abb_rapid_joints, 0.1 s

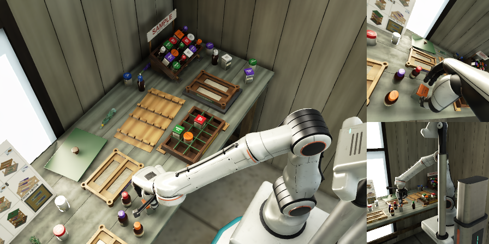R joints -41 2 124 -62 53 80, 501 237 97, 0 0 -100, 93 -37 0, 47, tips 22 32 177, 34 100 178, 9 101 178, -14 57 94, -30 56 84. Torso joints 447. Base. Camera 60 653 1288, 35 -52 -78, -83 -55 -1
MoveAbsJ [-40.7,2.3,123.9,-61.9,53.3,80.3], vmax, fine, tool0;
g_MoveTo 47.1;
Set_thumb [21.5,32.3,176.9];
Set_index [33.9,100.4,178.0];
Set_middle [9.2,100.9,178.1];
Set_ring [-14.2,56.9,93.6];
Set_little [-30.0,55.6,84.2];
Set_torso [447.4];
Set_base [0.0,0.0,0.0];

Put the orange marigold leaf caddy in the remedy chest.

MoveAbsJ [-40.8,3.4,124.7,-63.0,51.8,82.9], vmax, fine, tool0;
g_MoveTo 47.3;
Set_thumb [21.6,31.7,176.9];
Set_index [33.9,100.5,178.0];
Set_middle [9.2,101.0,178.1];
Set_ring [-14.3,56.9,93.5];
Set_little [-29.6,55.5,84.2];
Set_base [0.0,-0.1,0.0];
